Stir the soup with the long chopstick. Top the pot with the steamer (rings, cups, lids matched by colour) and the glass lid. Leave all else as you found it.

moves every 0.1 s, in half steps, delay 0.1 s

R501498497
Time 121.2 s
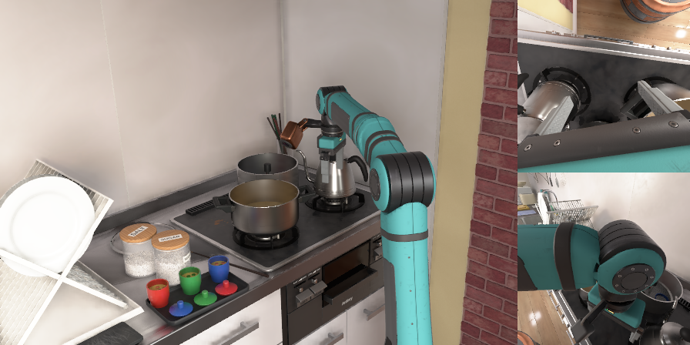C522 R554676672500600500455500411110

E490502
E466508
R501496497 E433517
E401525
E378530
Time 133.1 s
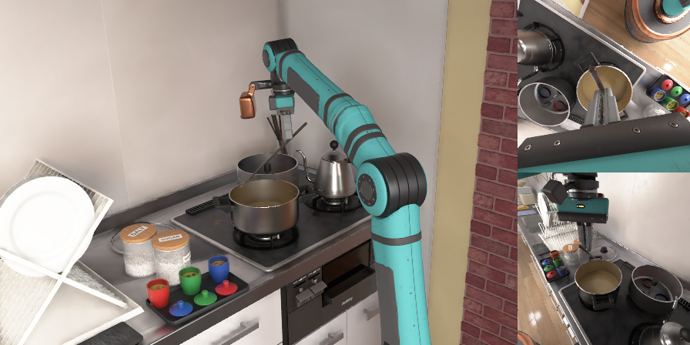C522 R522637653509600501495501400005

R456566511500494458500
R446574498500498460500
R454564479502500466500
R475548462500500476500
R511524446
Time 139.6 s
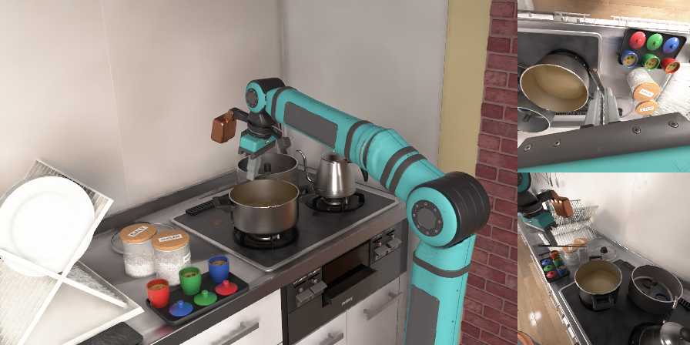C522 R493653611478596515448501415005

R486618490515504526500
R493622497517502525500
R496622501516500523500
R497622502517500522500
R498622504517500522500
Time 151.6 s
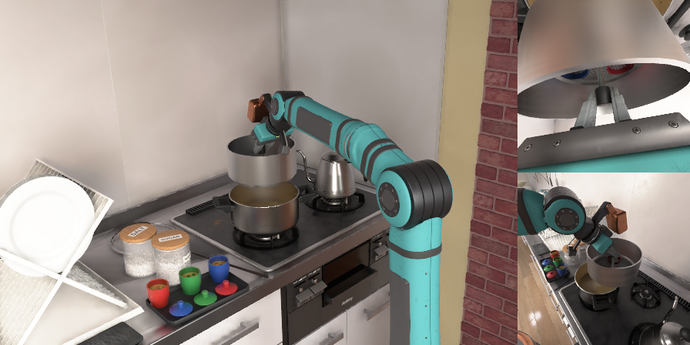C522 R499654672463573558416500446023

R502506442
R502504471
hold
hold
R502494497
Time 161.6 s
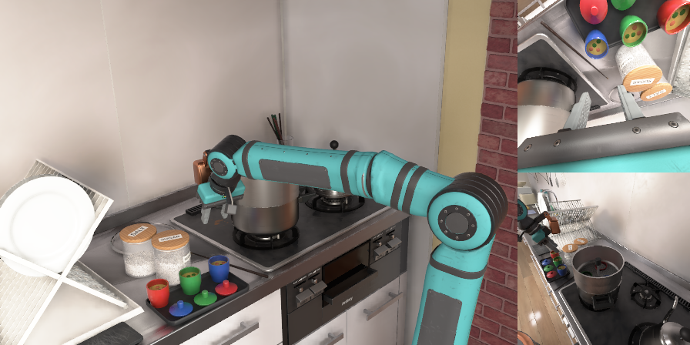C522 R468672600475587542414500449046

R501498498500500500526
R501506498
R502520501
R502544501
R502566501
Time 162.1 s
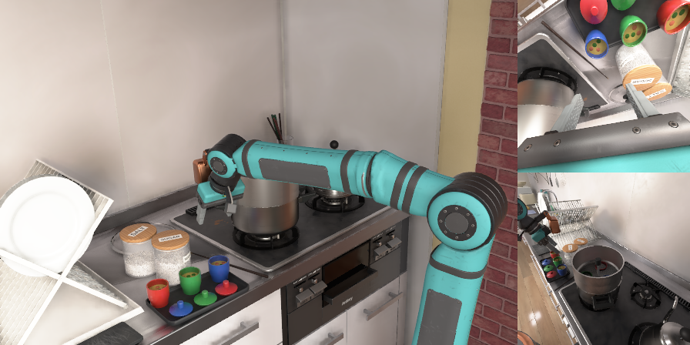C522 R468673600475587542414500449072

R503580499
R503584499
R503572499
R501554498
R501532498
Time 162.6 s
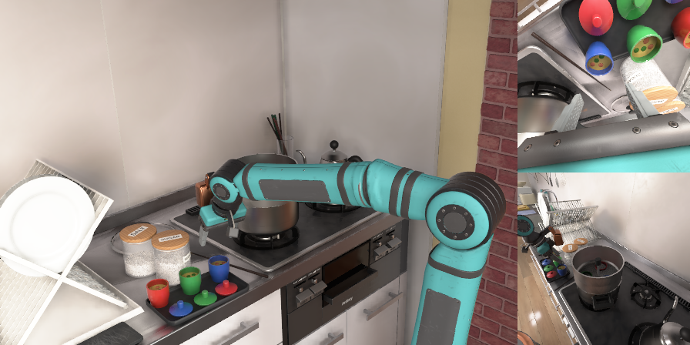C522 R469690600475587542414500449072

hold
hold
hold
R501514498
R501530498
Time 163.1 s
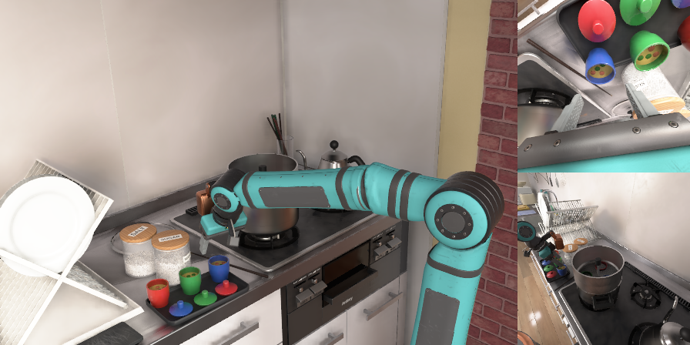C522 R468694600475587542414500449072

R501546498
R503548499
R503546499
R503538499
R501524498
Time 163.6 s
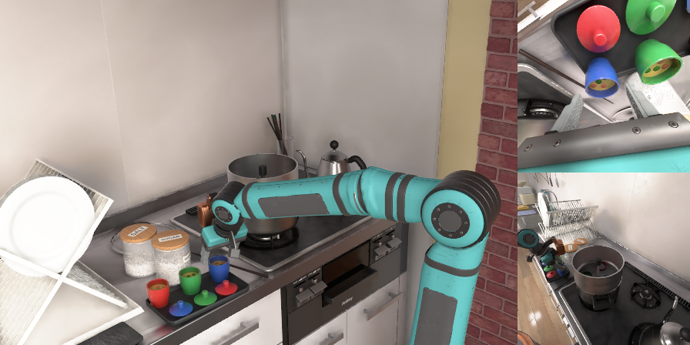C522 R469704600475587542414500449072

hold
hold
R501498498500500500472
hold
hold
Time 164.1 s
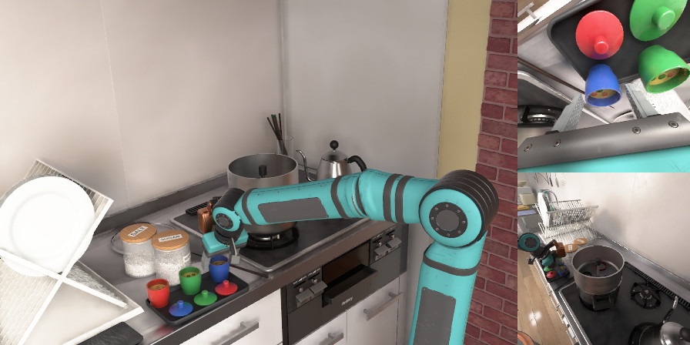C522 R468707600475587542414500449060

hold
hold
hold
R503482499
R503462499
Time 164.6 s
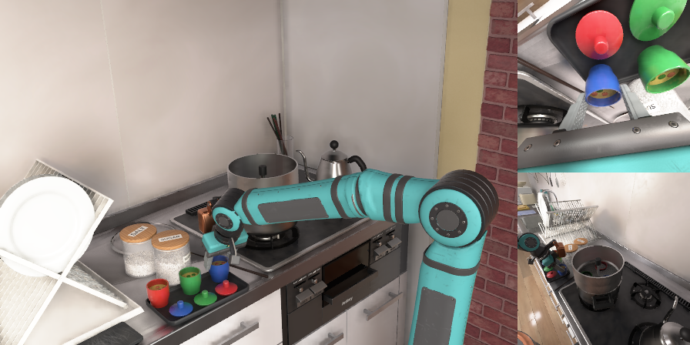C522 R468707600475587542414500449056

R503432499
R501410498
R501390498
R500380500
R500372500
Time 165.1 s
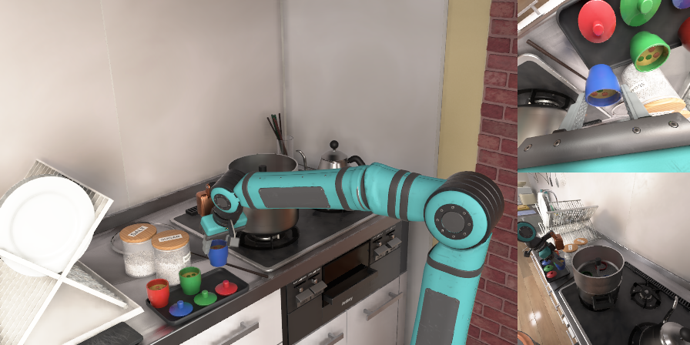C522 R469692600475587542414500449056

R503372499
R503372502502502501500
R507374509502504501500
R515378525502510501500
R528388544500518500500
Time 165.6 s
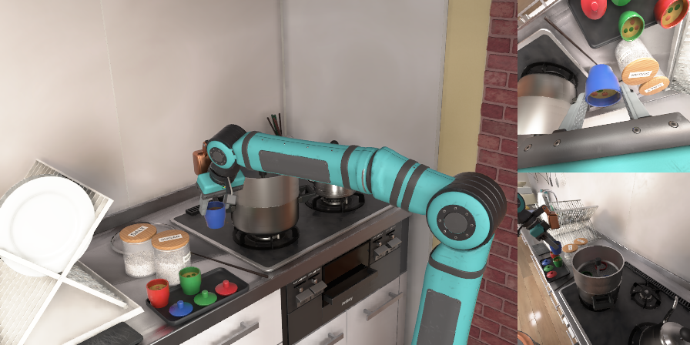C522 R469664601475587543414500450056

R542408567500528500500
R552430586500534500500
R560454598501540498500
R562472604503542499500
R564484605503544499500
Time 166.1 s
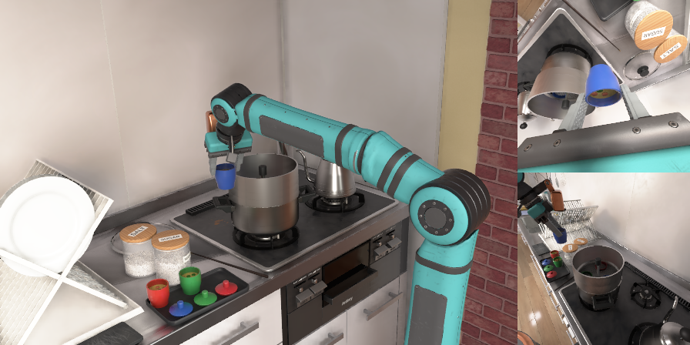C522 R478645616484587546405499469056

R565488603502544500500
R564488603502544500500
R565488604500544498500
R566488603500544498500
R564488602502544498500
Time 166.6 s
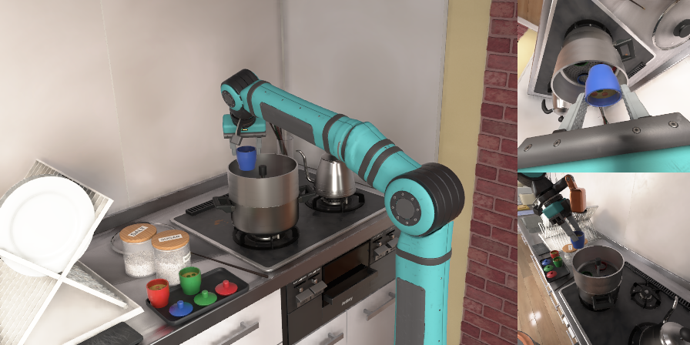C522 R492641640501587549400499502056

R564488602502544500500
R563490601502544500500
R559500593502540500500
R550512579501534497500
R534524549501522497500
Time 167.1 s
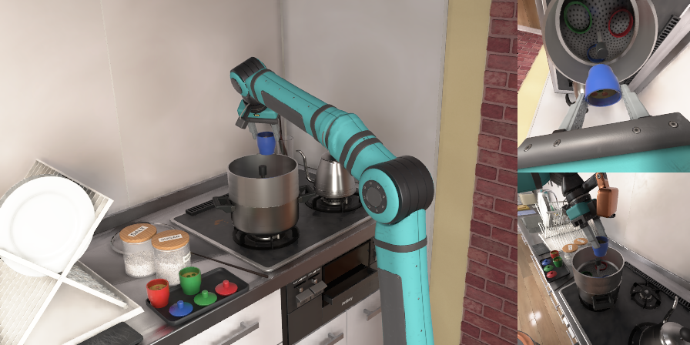C522 R506640663517587546407499536056

R517528523
R507520505
hold
hold
hold
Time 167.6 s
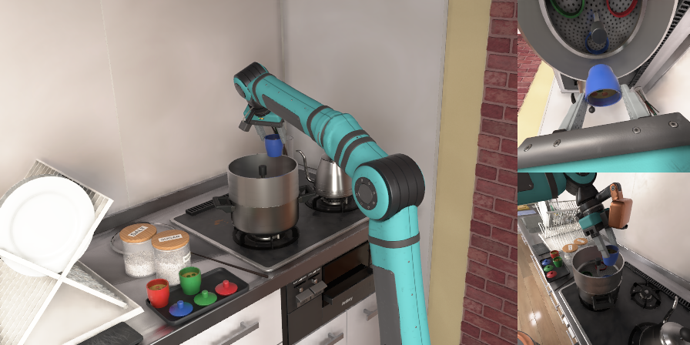C522 R510645670522587545410500544056

hold
hold
hold
R500496496
hold
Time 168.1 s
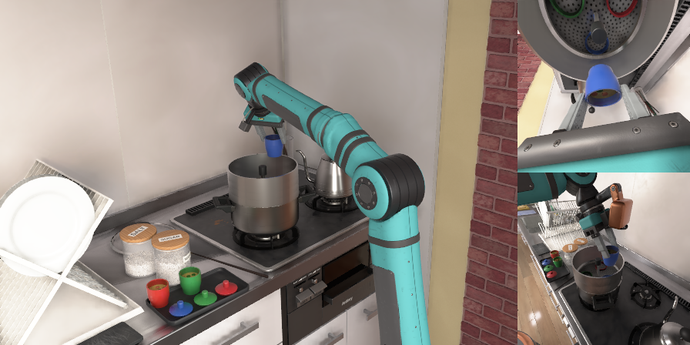C522 R510645670522587544410500544056

hold
R502496495
hold
hold
R501510497
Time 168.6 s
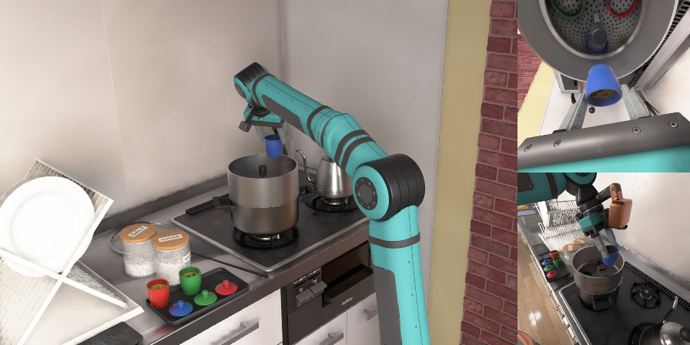C522 R510645670522587544410500544056

R501526497
R501548497
R501566497
R501578497
R501582497
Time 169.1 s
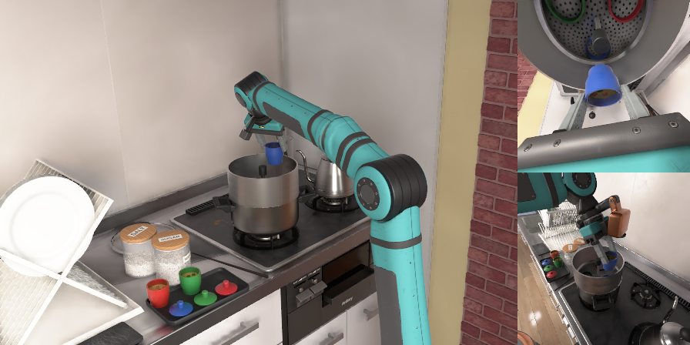C522 R510653670522587545410500544056

R501570497
R501556497
R501538497
R503528496
R503522496
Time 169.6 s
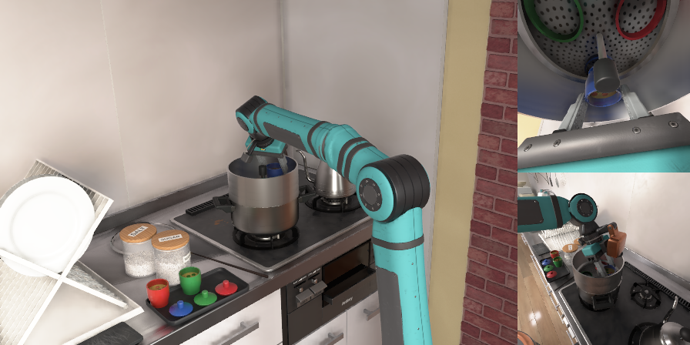C522 R510669670522587544410500544056

R500518496
R500510496
hold
R501500497
hold
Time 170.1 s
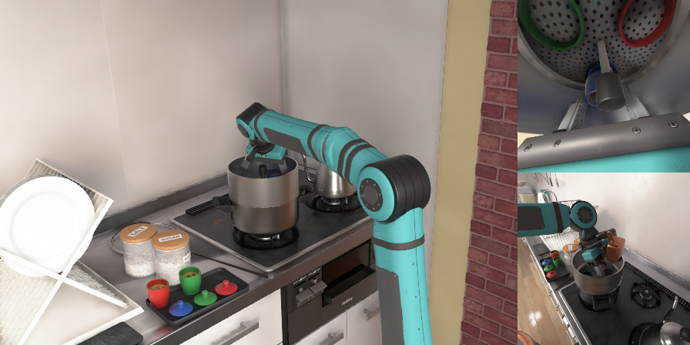C522 R510673670522587545410500544056

hold
R501496497
hold
hold
hold
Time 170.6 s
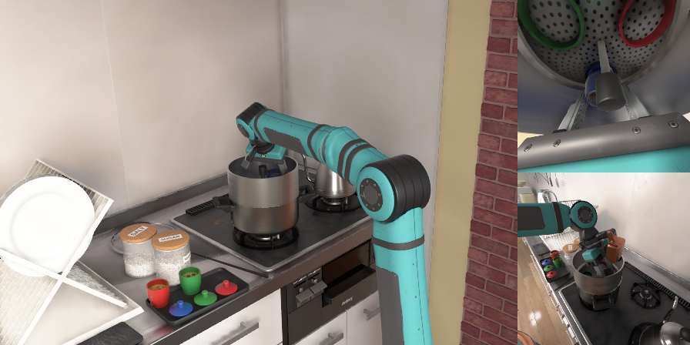C522 R510673670522587544410500544056

R501498497500500500512
hold
hold
hold
hold
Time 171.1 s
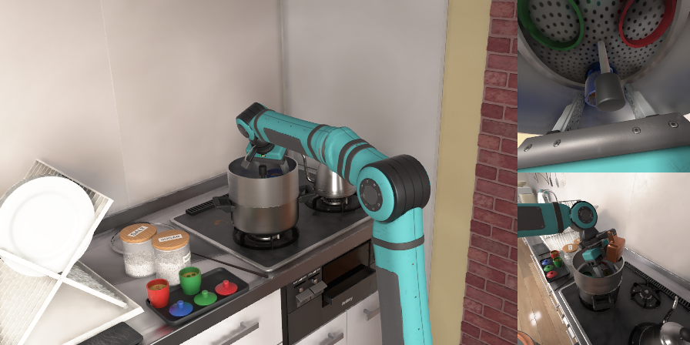C522 R510673670522587544410500544068

hold
R501482497
R501462497
R501432497
R499408494
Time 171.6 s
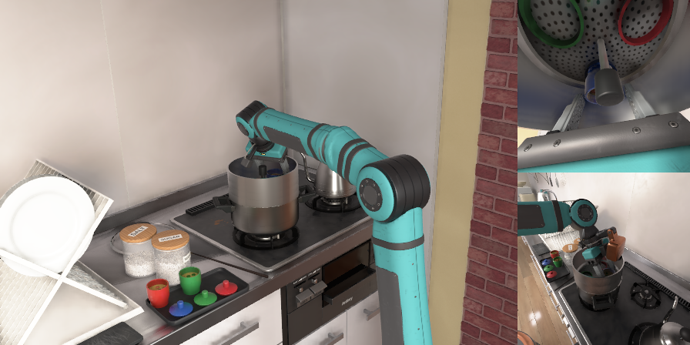C522 R510670670522587544410501544068

R488392481500494500500
R474390466500486500504
R454410442500474500500
R437440423500466500500
R427478409500458500500
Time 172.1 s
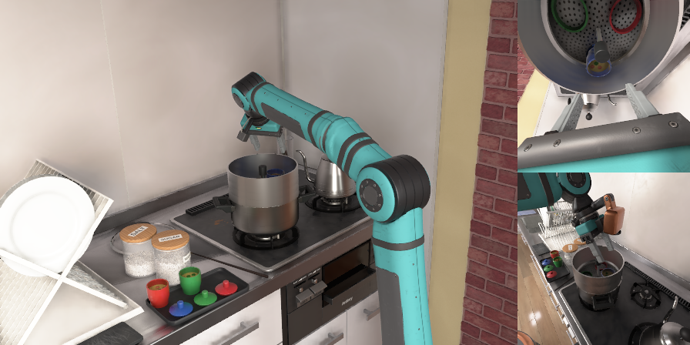C522 R506649665519587546407501537072

R424504405498456501500
R426518406498456501500
R426522408498456500500
R425524408498454500500
R427524407498454500500
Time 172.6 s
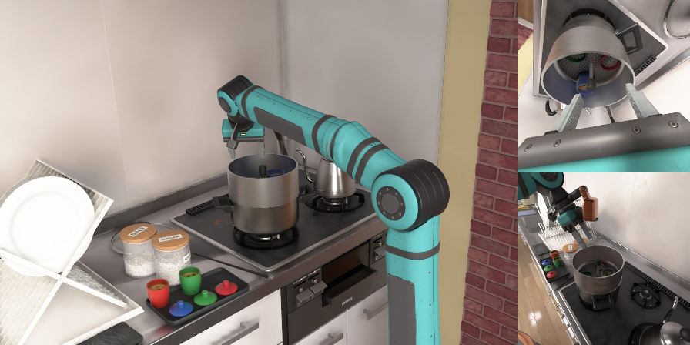C522 R489648645504587549400501505072

R428524408498454502500
R428524409498456502500
R428524409498456502500
R427524410498456501500
R428524408497454501500
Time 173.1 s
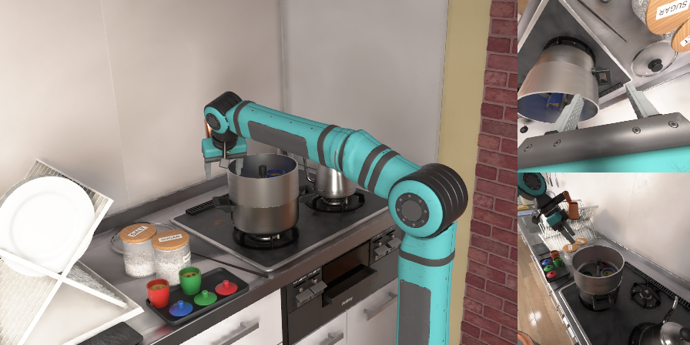C522 R472654625487588546405502470072

R429524408497454501500
R429524408497454501500
R429524407497456501500
R428524406497456501500
R428524404497456500500
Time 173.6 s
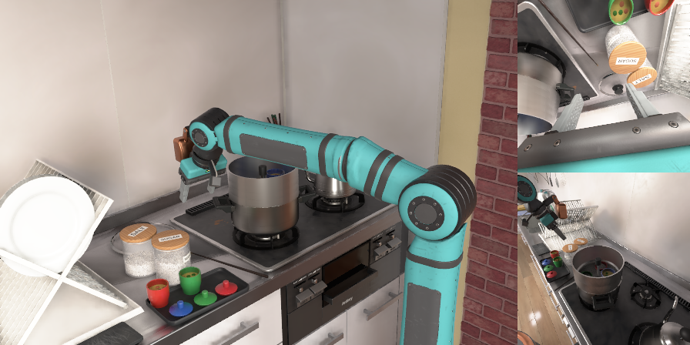C522 R456660604472588538421501439072

R426528402497454500500
R427534403497454500500
R432548408497458500500
R439566416497464500500
R451582434498472501500
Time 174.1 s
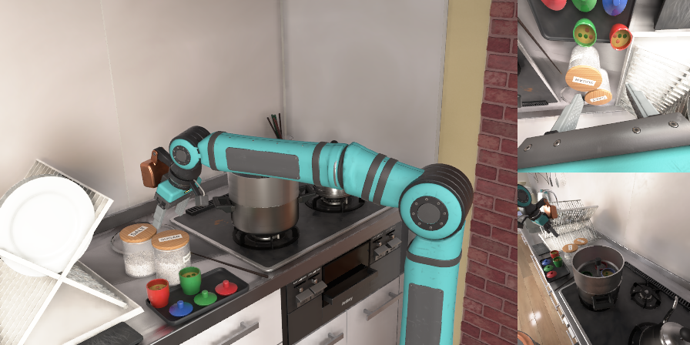C522 R438668581461589524449501414072

R464592452498480501500
R480596470498488501500
R490594483498492501500
R497576493
R501554497
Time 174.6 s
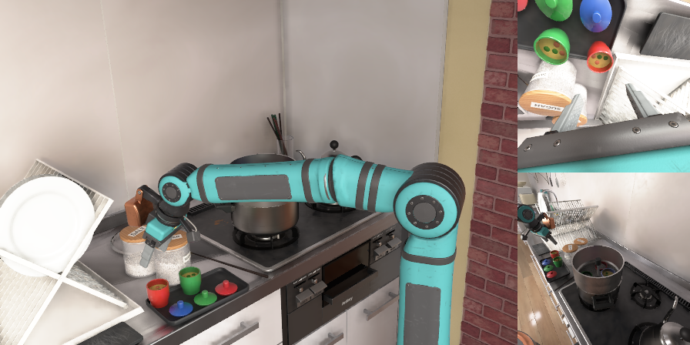C522 R431687572458589519460501408072

R502528499
hold
hold
hold
hold
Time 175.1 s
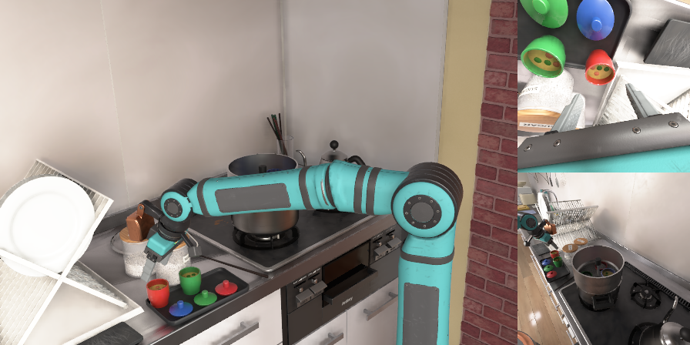C522 R431694572458589518461500408072

hold
R503498501
hold
R503498501
hold
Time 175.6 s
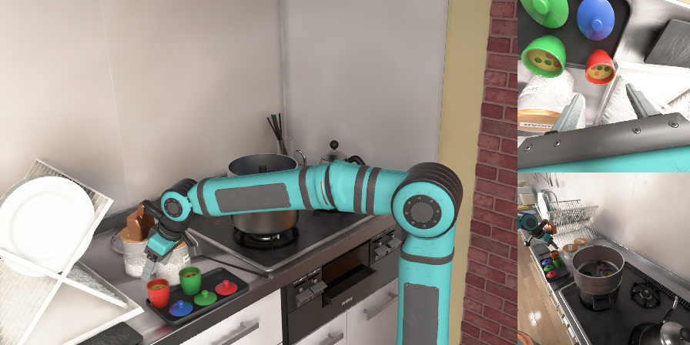C522 R431694572458589518461500408072

hold
R502514499
R502530499
R502546499
R503548501
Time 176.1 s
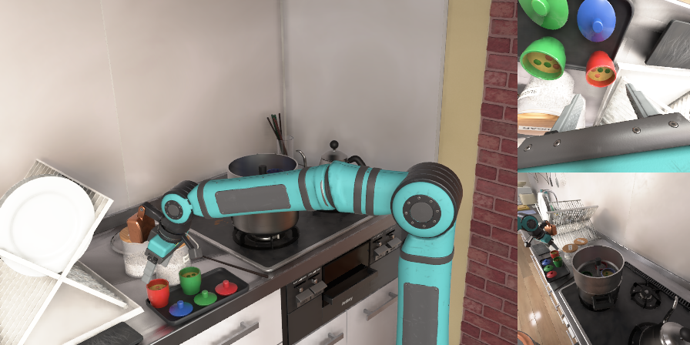C522 R431697572458589518461500408072

R503544501
R502538499
R502524499
hold
hold
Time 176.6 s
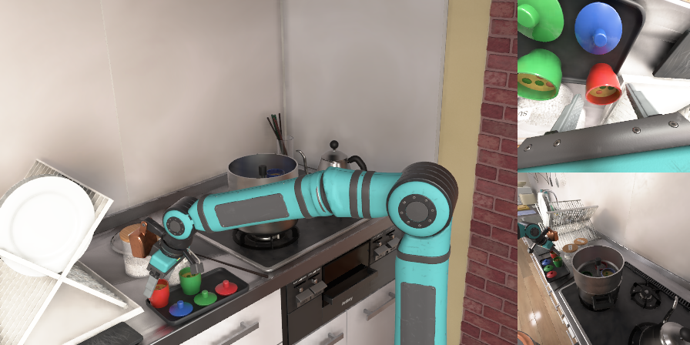C522 R431707572458589518461500408072

R502496499500500500472
hold
hold
hold
hold
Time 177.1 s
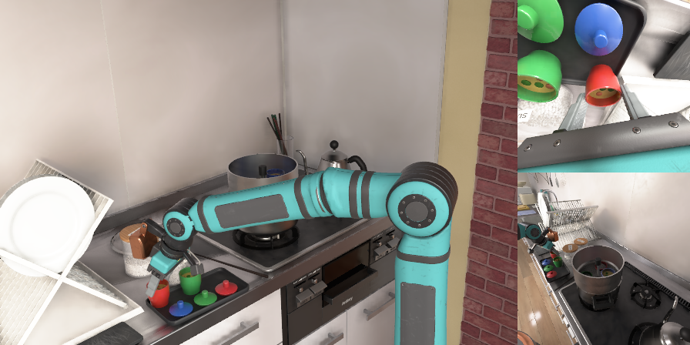C522 R431707573458589518461500408056

hold
R502482499
R502462499
R502430499
R502404499
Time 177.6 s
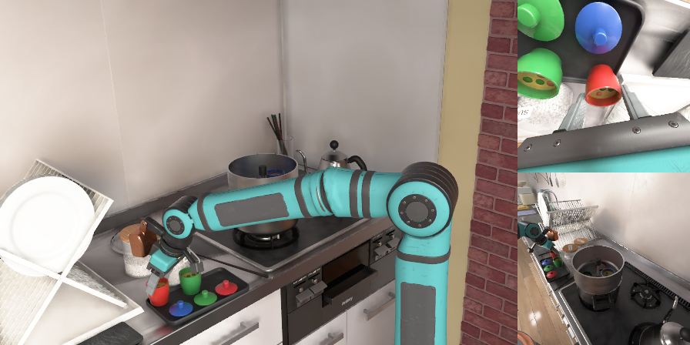C522 R431704573458589518461500408056

R504384505
R510376513
R522376530
R531382548
R544398568
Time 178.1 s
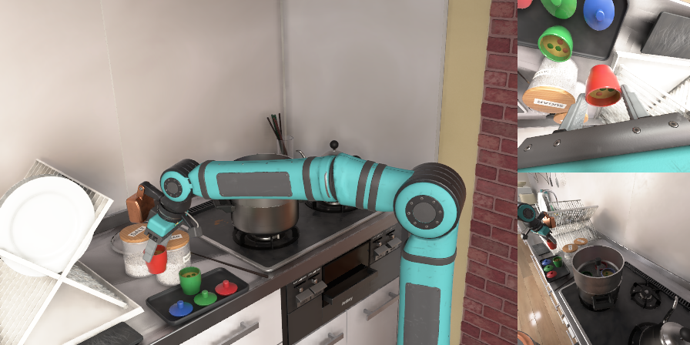C522 R433680575458589518461500408056

R551416583
R560434594
R562444600
R565450603
R566454604
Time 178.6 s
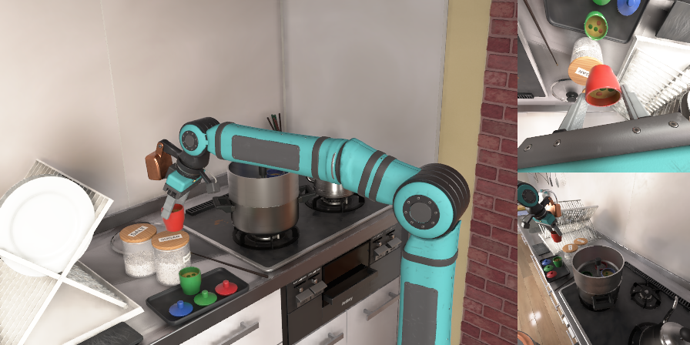C522 R444662593458589518461500408056

R566454604
R565454603
R565454603
R566456604
R565454603
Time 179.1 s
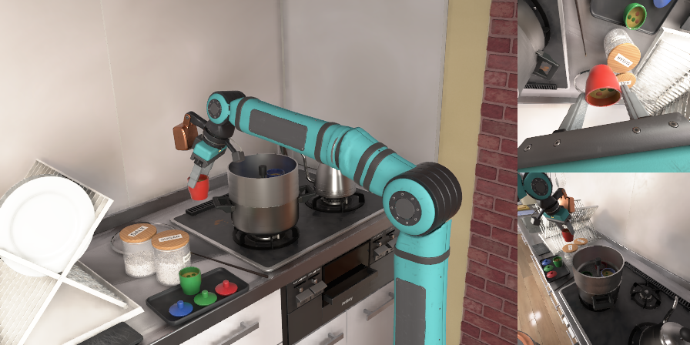C522 R459652617458589518461500408056

R565454603
R565454603500502500500
R565454603
R566454602
R563460601
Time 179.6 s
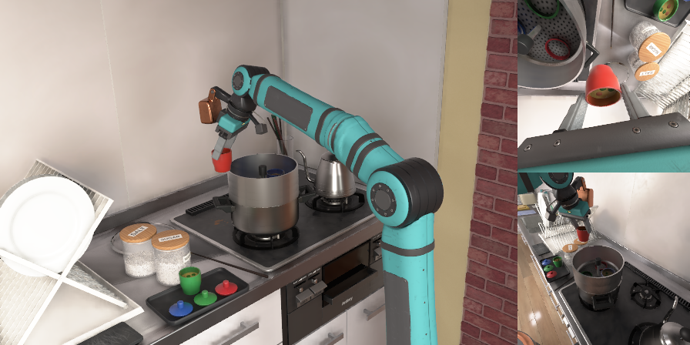C522 R474642641458589518460499408056

R556488589
R546520571
R529538542
R514538518
R505524502
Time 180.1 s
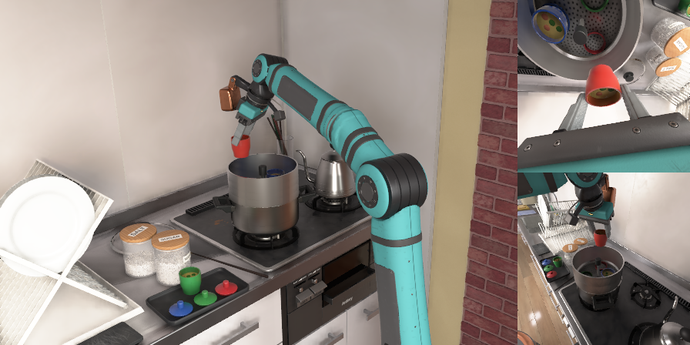C522 R485642660458589518460499408056

hold
hold
hold
hold
hold
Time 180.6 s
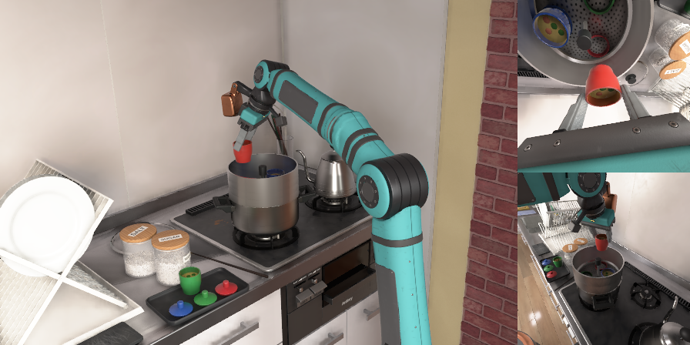C522 R486645661458589518460500408056

R500496496
R499496494
hold
hold
R501496497
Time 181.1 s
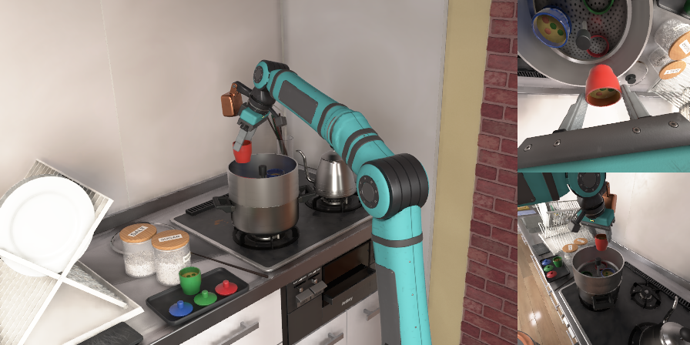C522 R486645661458589518460500408056

hold
hold
R501510497
R501524497
R501548497
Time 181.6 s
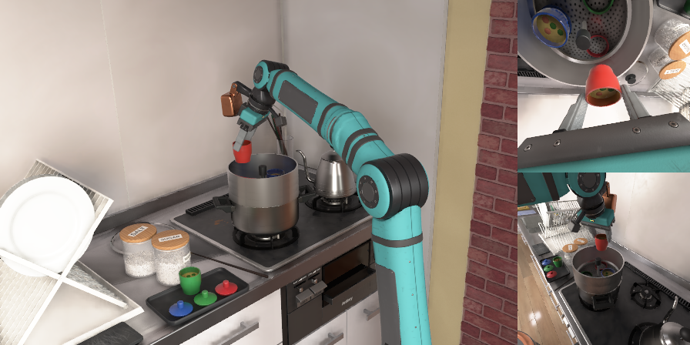C522 R486646661458589518460500408056

R501564497
R501578497
R500580496
R502570495
R502556495
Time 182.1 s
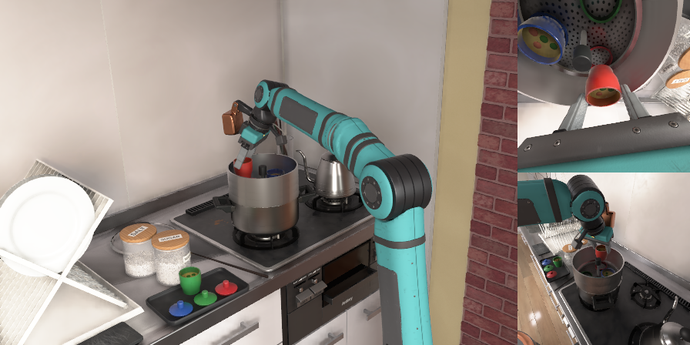C522 R485661661458589518460500408056

R503538497
R501528497
R501520497
R501518497
R501512497
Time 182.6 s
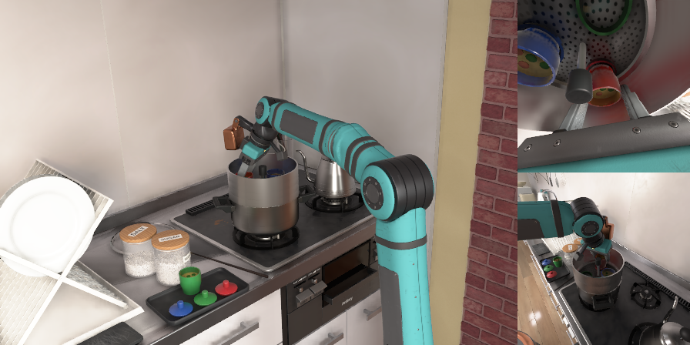C522 R485671661458589518460500408056

hold
hold
R501500497500500500512
hold
hold
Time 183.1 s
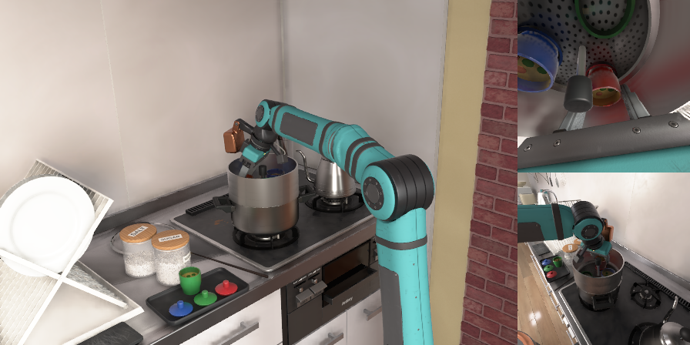C522 R485673661458589518460500408066

hold
hold
hold
R501480497
R501462497
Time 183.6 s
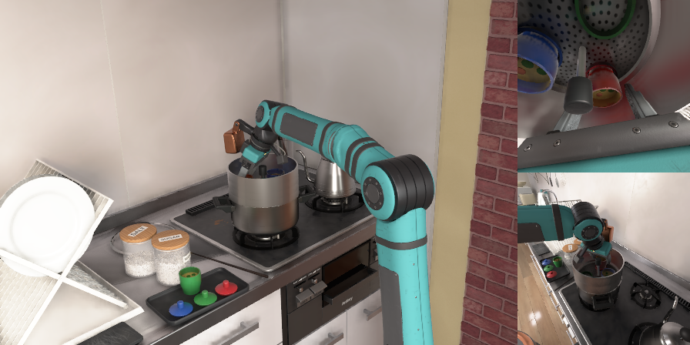C522 R485673661458589518460500408068

R499434492
R495414485499500498500
R484404463498500496500
R474408440498500495504
R462436412497502493500
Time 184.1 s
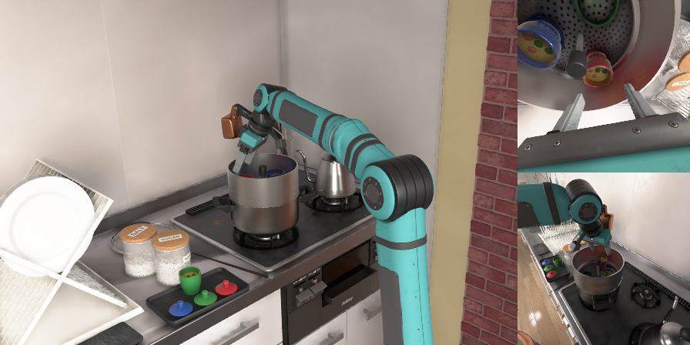C522 R485659658459589518460500408068

R454466395496502491500
R450496387495502489500
R449512385495502489500
R450520384495502489500
R450522386493502490500
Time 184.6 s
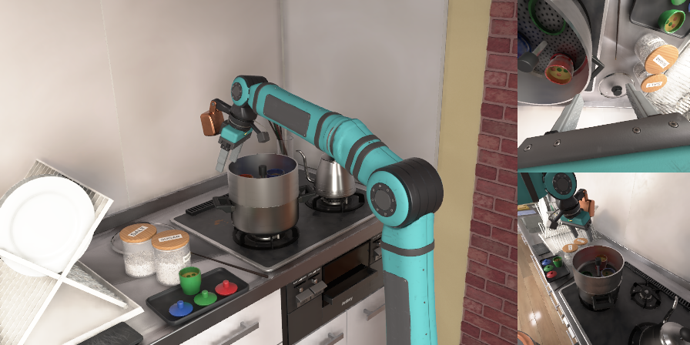C522 R474652636466593516459500409072

R450522387493500490500
R450524387493500490500
R450524384496502491500
R451526386496502491500
R452536390496502491500
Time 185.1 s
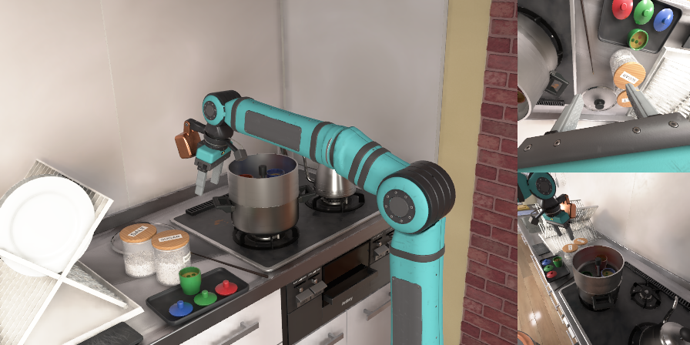C522 R462658611474596512457500410072

R455548397493500490500
R463566414494500492500
R470576432495500494500
R479588452
R487592468
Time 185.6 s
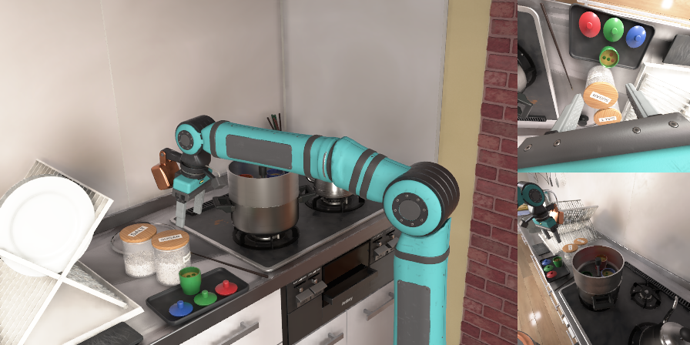C522 R453670589481598509457500410072

R496594482
R501588493500502500500
R501572497
R502552499500500500500
R502526499
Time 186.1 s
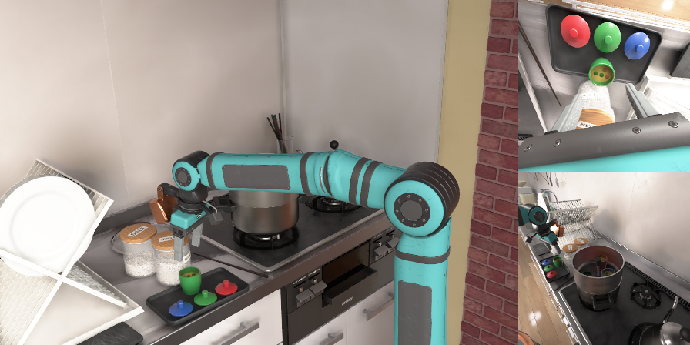C522 R451691585482598509456500410072

R502508499
hold
hold
R502498499
hold
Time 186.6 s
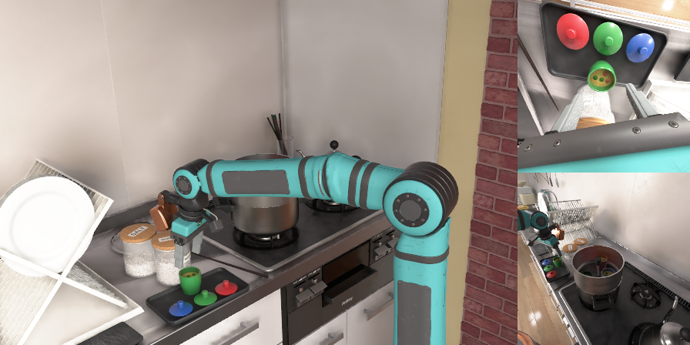C522 R451695585482598509456500410072

R503498501
R503498501
R503498501
hold
hold
